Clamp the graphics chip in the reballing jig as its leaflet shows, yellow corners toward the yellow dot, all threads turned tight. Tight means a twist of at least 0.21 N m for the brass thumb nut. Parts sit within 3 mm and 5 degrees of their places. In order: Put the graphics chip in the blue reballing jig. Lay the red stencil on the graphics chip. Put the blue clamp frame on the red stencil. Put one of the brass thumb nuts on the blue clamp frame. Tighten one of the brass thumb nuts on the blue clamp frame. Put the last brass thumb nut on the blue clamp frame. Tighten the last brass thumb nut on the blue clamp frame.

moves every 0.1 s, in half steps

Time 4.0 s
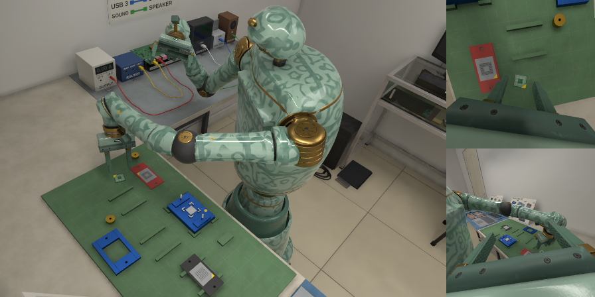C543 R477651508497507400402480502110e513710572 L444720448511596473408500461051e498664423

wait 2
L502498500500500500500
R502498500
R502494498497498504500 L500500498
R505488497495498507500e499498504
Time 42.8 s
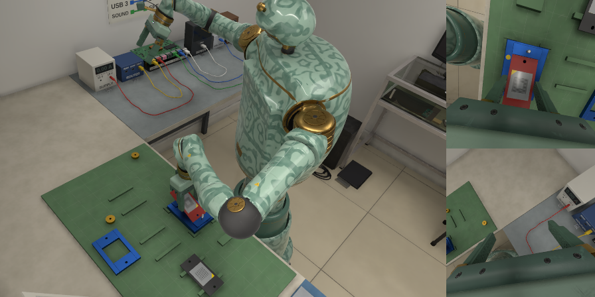C543 R450662542454586480461500592110e510652605 L502723420507599491431499428055e529655362

L500486500490500490500
L502486500484500485500
L502486498481500480500
L502484498478500476500e454478545
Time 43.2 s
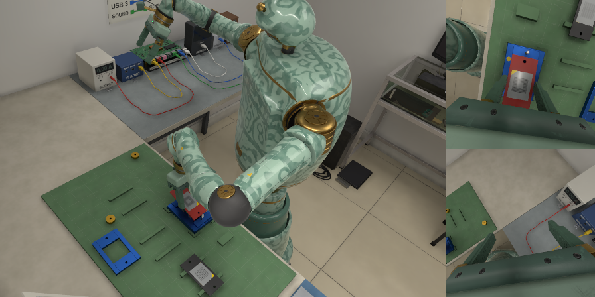C543 R450662542454586480461500592110e510652605 L503720420517597481431498428055e522650367

L500484498476500475500
L503488496481500482500
L507492493486500487500
L515498486491500492500
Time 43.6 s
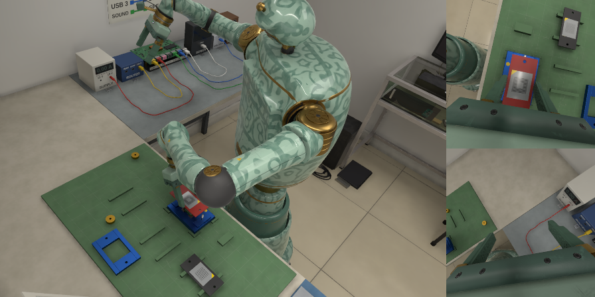C543 R450662542454586480461500592110e510652605 L503717419531589468431498428055e515646375

L517502483
L514502490
L507500497
hold
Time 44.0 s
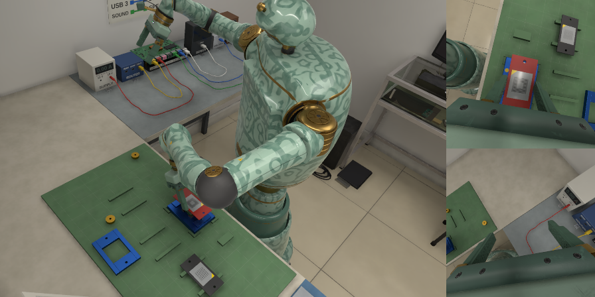C543 R450662542454586480461500592110e510652605 L506718417532589467431498428055e516646374

hold
hold
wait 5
L500502500
L500508500502500502500
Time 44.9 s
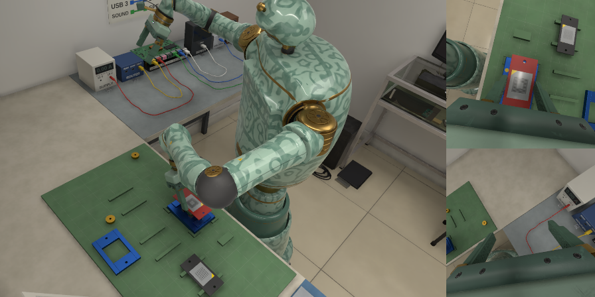C543 R450662542454586480461500592110e510651605 L506718417532589467431498428055e516646374

L500510500
L500508500
L500504500500500502500
hold
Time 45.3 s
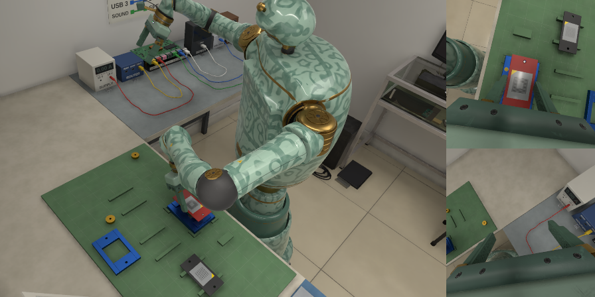C543 R450662542454586480461500592110e510652605 L505720417531589467431498428055e516647373

hold
L502506500
L502514500
L502516500
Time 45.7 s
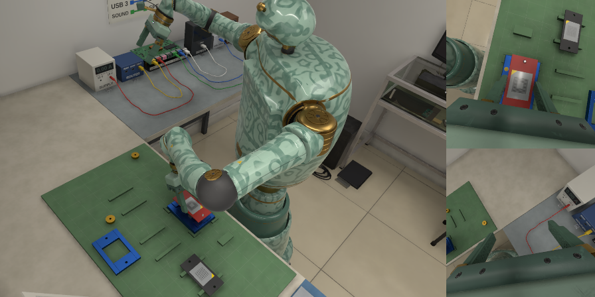C543 R450662542454586480461500592110e510652605 L506722417531589467431497428055e516648374

L500514500
hold
hold
hold
hold
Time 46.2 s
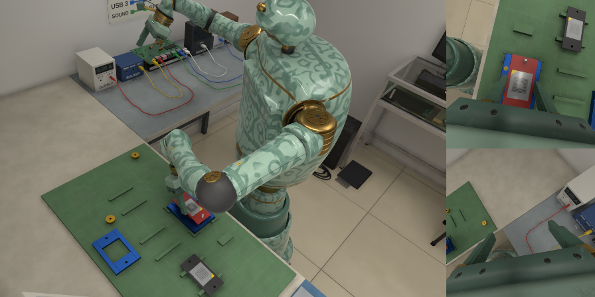C543 R450662542454586480461500592110e510651605 L506723417531589467431497428055e516650374

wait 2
L500506500
L500510500
L500512500
L500510500
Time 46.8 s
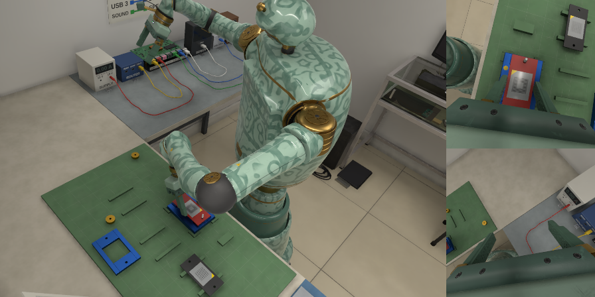C543 R450662542454586480461500592110e510652605 L505725417531589467431497428055e516651374

L500506500
hold
hold
L502502500500500500514
hold
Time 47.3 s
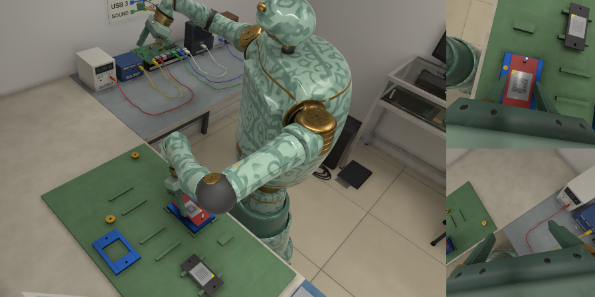C543 R450662542454586480461500592110e510652605 L505726417531589467430498428060e516652374

hold
hold
hold
hold
L500476498500500500527
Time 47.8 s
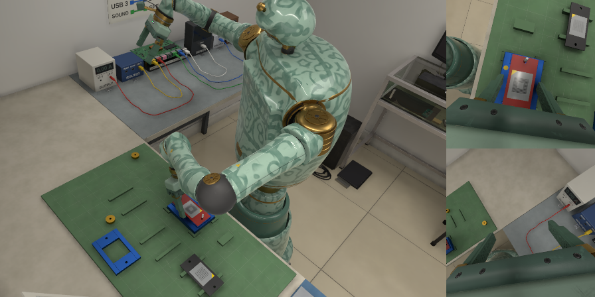C543 R450662542454586480461500592110e510652605 L505726417531589467430498428069e516652374

L498450498500496500500
L488438490500474500500e507456483
L477440480498450498500
L470458474499432496500
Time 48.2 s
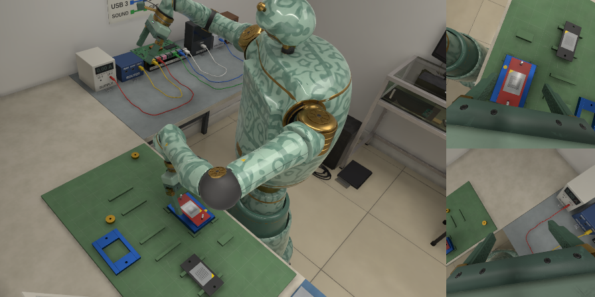C543 R450662542454586480461500592110e510651605 L503714415537589474446498416096e518643371

L466478474499424496500
L462488475499422496500
L460492475501420496500
L460494475500422498500
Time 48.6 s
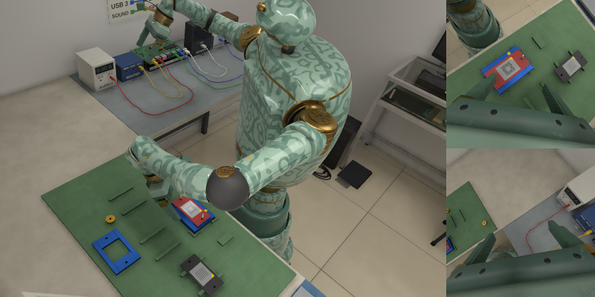C543 R450662542454586480461500592110e510651605 L495711409548588500502499400096e521639367

L460494475500422498500
L458494474500422498500
L456496474502422498500
L454498474502422498500
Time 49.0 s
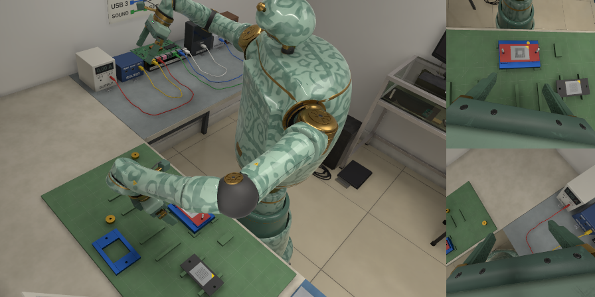C543 R450662542454586480461500592110e510651605 L485710404541586529558499418096e525639363

L452500473502420498500
L452502473502422500500
L450504473502422500500
L448504471504422501500
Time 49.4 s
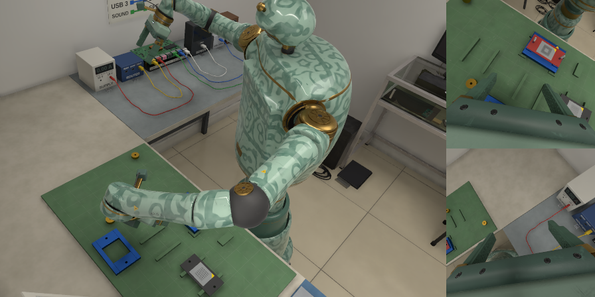C543 R450662542454586480461500592110e510651605 L474710397519585549594499466096e531641358

L449506469504422503500
L449508469502422502500
L449508467502422502500
L449510465501422504500
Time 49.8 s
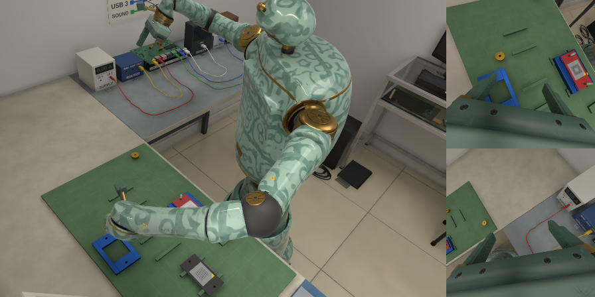C543 R450662542454586480461500592110e510651605 L462712390487584553597500525096e537642354

L451516465501424504500
L459530470501436504500e509498495
L470546476501452504500
L484550489500474502500
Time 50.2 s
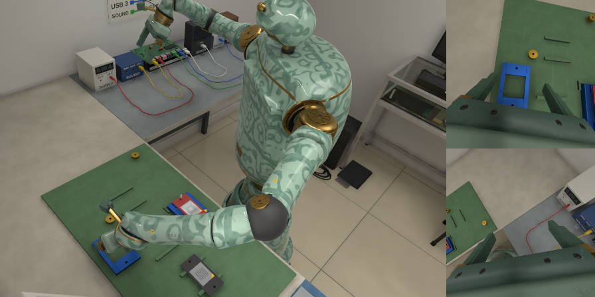C543 R450662542454586480461500592110e510651605 L453718382462582542574501567096e539642353

L496544499
L502524502
hold
hold
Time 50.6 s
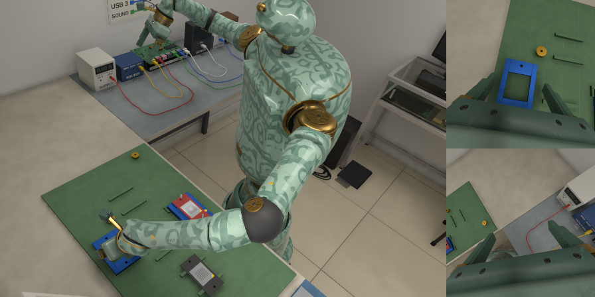C543 R450662542454586480461500592110e510651605 L453724382460583540572501570096e538645354

hold
hold
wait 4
L498516498500496500500
L497530495500496498500
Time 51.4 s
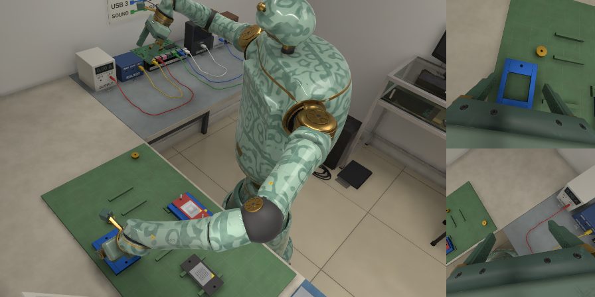C543 R450662542454586480461500592110e510651605 L453725382460583539571501570096e538646354

L497530495500498498500
L500522498
L502512500
hold
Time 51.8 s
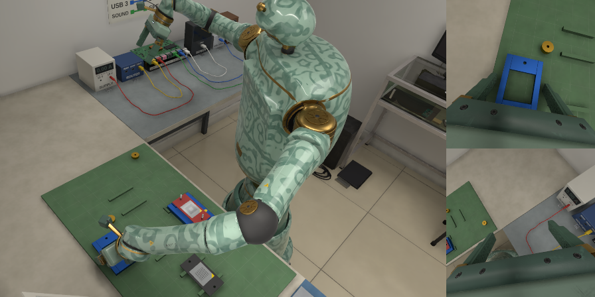C543 R450662542454586480461500592110e510651605 L452730381460583539570501571096e536649355

hold
hold
L502502500500500500460
L502502500500500500460
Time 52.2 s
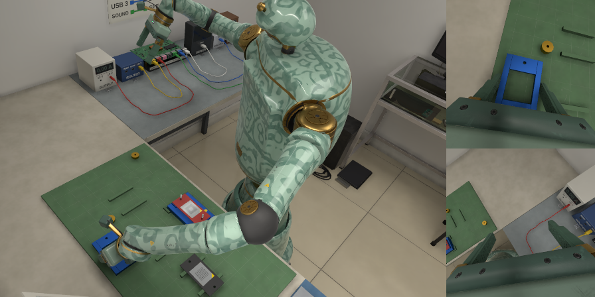C543 R450662542454586480461500592110e510652605 L452730381460583539570501571079e536649355

L500502500500500498460
L500502500500500498490
L500504500500500500490
L500504500500500500490
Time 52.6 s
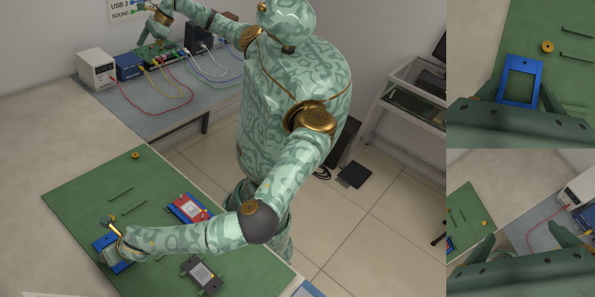C543 R450662542454586480461500592110e510652605 L452730381460583539570501571079e536649355

hold
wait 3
L500480500
L500454502
L501424506500502500500
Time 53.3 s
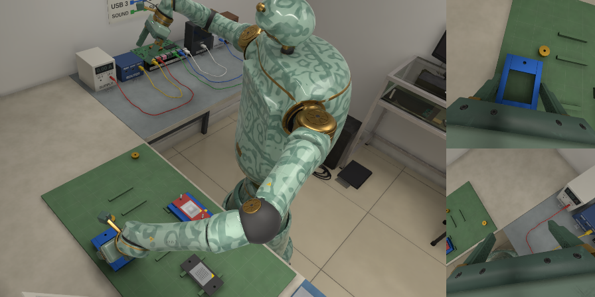C543 R449662542454586480461500592110e510652605 L452724382460583539570500571079e537647354

L505412519498504500500e512444490
L511426551500512500500e500448498
L516450582500520500500e489464506
L519468599500524500500
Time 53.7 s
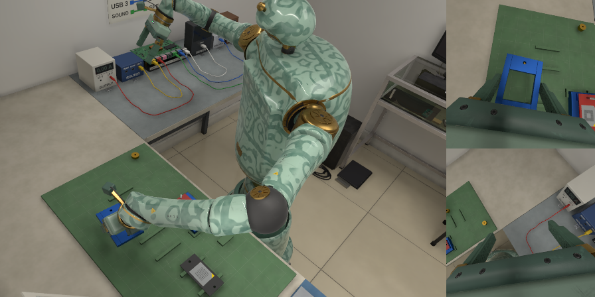C543 R450662542454586480461500592110e510651605 L454710395464583543577501563079e538636354

L518476603500526500500
L520480605502526500500
L520482605502526500500
L520484603502524500500
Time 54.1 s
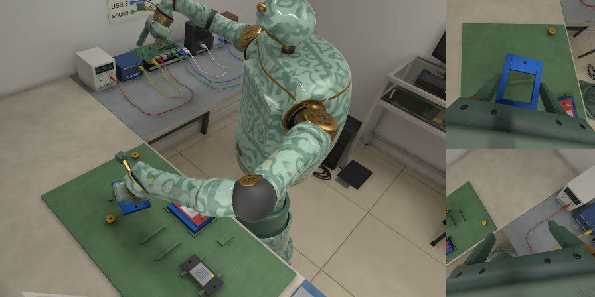C543 R450662542454586480461500592110e510651605 L458706417473583549588501547079e532633358

L520486605500524500500
L522490605500526500500e454486541
L522494605502526500500
L520496603502524500500
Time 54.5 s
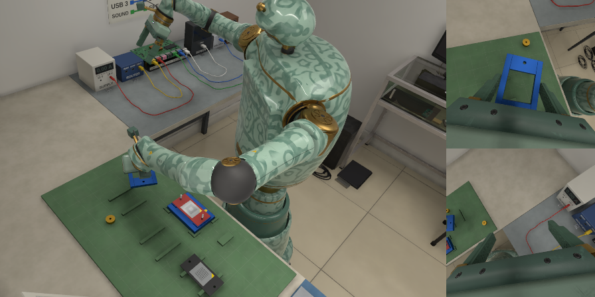C543 R450662542454586480461500592110e510652605 L462705441483583554596501530079e522631366

L521498601500524500500
L522502603500526500500
L520504603502526500500
L520504597502524500500
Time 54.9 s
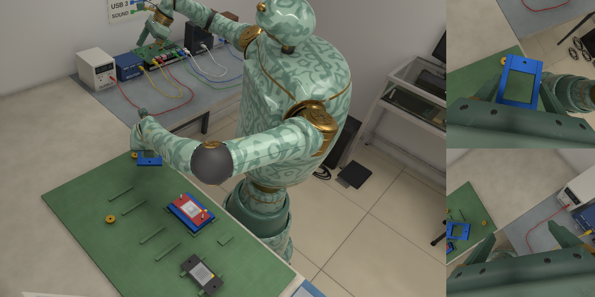C543 R450662542454586480461500592110e510652605 L466706463494583556599500511079e512633379

L519504589502520500500
L515504566502516500500
L510502544502510500500
L504500521500504500500
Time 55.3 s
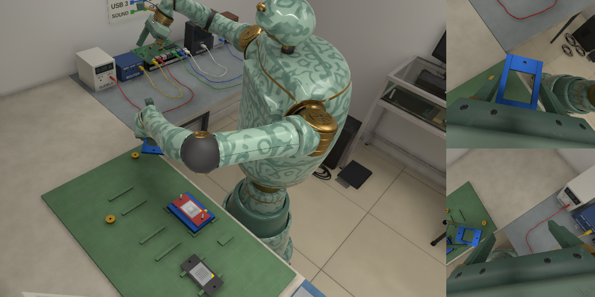C543 R450662542454586480461500592110e510652605 L469707477500582557600500500079e506636389

hold
hold
hold
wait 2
B500499506
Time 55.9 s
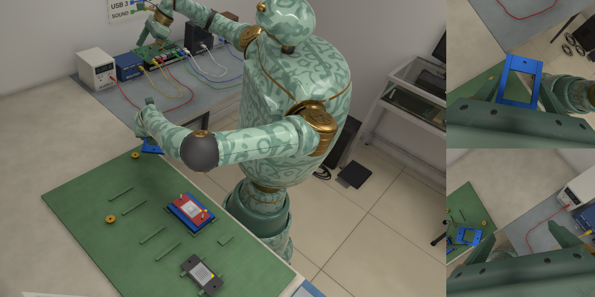C543 R449662542454586480461500592110e510652605 L469707477500583556600500500079e506635390

B499497516
B498495527
L502498500 B498493537
B497491547
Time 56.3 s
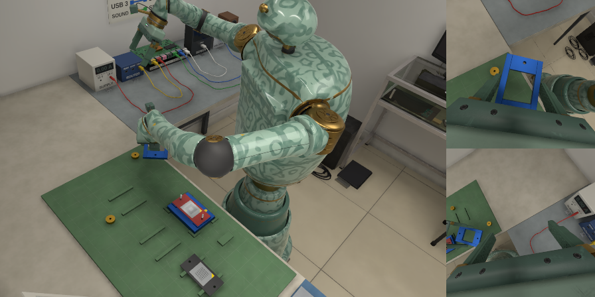C543 R445662532456586476452500588110e501652601 L470707469494583556600500510079e513635387

B497489556
B496487563
B496486569
B496485574
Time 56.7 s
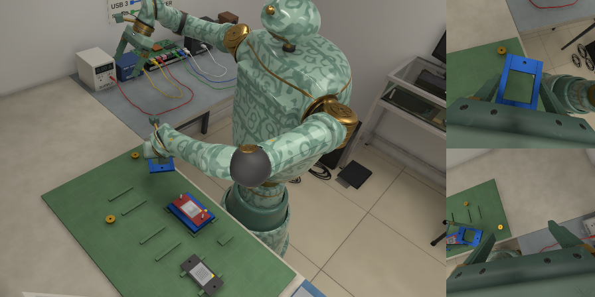C543 R438662511461586468436500577110e480652590 L475707454484583554596500529079e533635382

B496485577
B496485579
B496485578
B496485576
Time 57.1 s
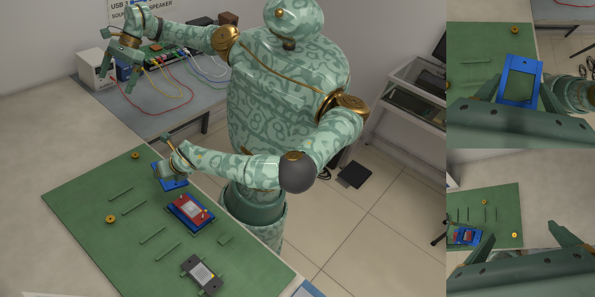C543 R435662483470586460420500560110e458652570 L485707436471582549586500551079e558635380

B496486572
B496487565
B497488560
B497490551
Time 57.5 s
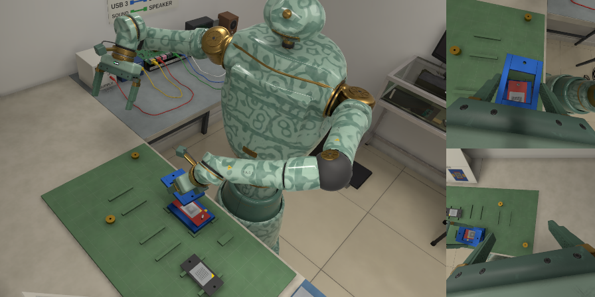C543 R438662461478586455410500543110e443652550 L496707425462583542575500566079e579635384

B497492542
B498494532
B499496521
B500498509
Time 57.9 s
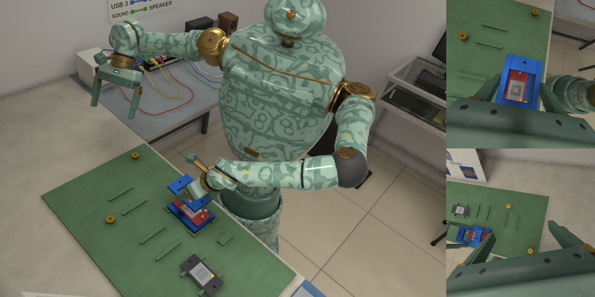C543 R441662451482586453406500535110e438652538 L502707420459582539569500573079e589635387

hold
hold
hold
L504514499
L505530497
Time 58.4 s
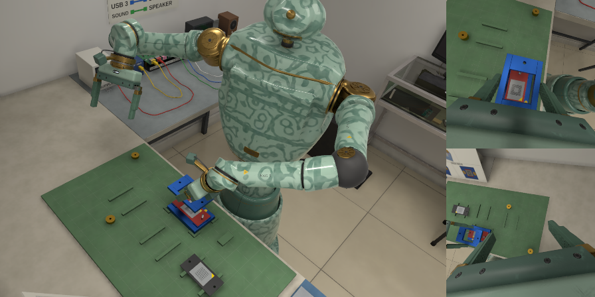C543 R441662451482586453406500535110e437652538 L502708420459583539569500572079e590636387

L505534497
L505528497500498502500
L504514499
hold
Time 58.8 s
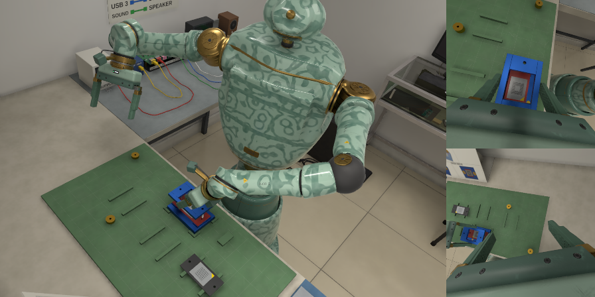C543 R441662451482586453406500535110e437652538 L503715419458582538568501573079e590640387

hold
hold
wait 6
L504508499
L505518497
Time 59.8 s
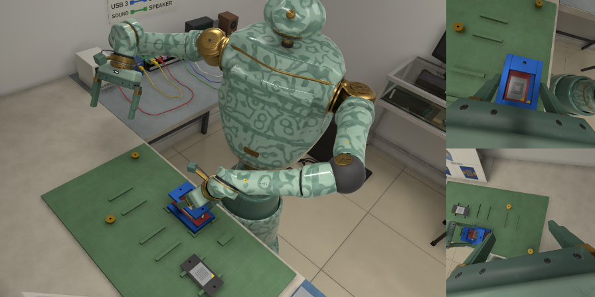C543 R441662451482586453406500535110e437652538 L503715419458582538568501573079e590641387

L505518497
L502514498
hold
hold
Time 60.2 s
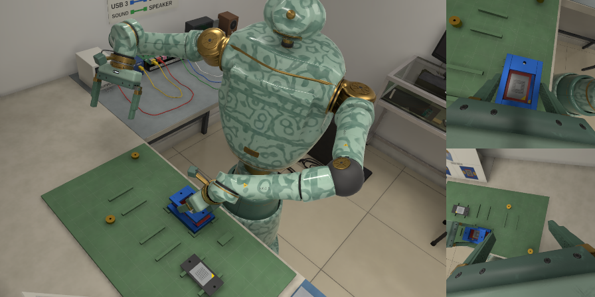C543 R441662451482586453406500535110e437652538 L503719418458582538568501573079e590643387

L500500500502502500500
hold
L502498502500500500500
hold
